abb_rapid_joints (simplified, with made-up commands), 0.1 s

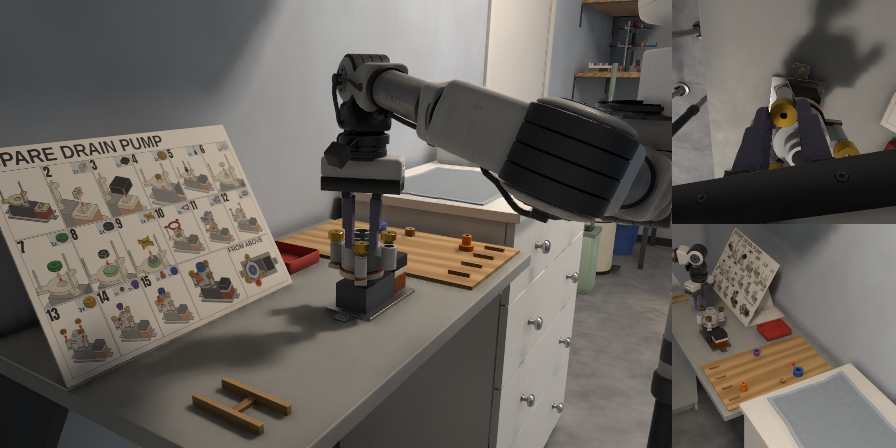R joints -74 100 73 126 72 98 33, 604 63 124, 0 1 -100, 100 5 0, 23. Torso joints 614. Base. Camera 419 858 363, 26 -93 -26, -96 -27 1
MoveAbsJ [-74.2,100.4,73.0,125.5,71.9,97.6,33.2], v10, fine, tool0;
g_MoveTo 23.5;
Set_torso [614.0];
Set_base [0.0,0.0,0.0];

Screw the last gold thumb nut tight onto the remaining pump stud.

MoveAbsJ [-74.2,100.1,72.9,125.7,72.2,97.7,64.3], v20, fine, tool0;
g_MoveTo 14.8;
Set_torso [613.0];
